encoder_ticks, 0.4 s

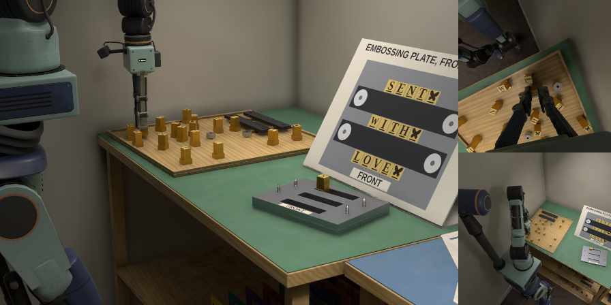R joints -31 37 4 125 -8 19 53, 345 223 55, -1 0 -100, 18 98 0, 15. Torso joints 412. Base. Camera -292 -1476 498, 44 85 -28, 89 -46 -2
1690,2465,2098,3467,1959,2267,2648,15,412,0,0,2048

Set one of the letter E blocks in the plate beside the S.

1765,2367,2134,3491,1954,2345,2549,0,412,0,0,2048
